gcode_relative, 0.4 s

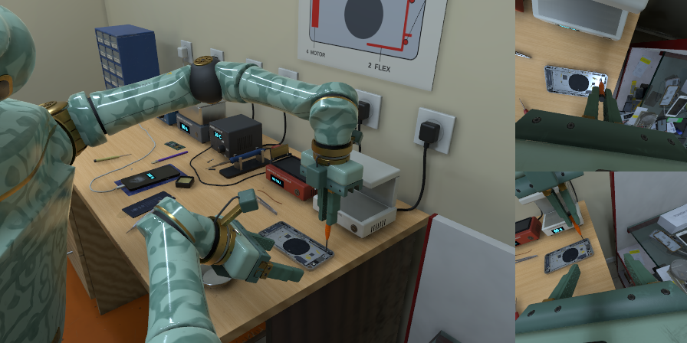R 555 43 83, 73 38 -56, 46 -89 1, 80. L 652 153 92, 1 -1 -100, 58 -81 1, 10. Base. Camera 520 -506 529, 0 89 -46, 100 -1 -2

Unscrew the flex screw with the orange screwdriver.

T2 G91 G1 X0.7 Y-0.7 Z0.0 A0.3 B0.2 C46.8 S0.0
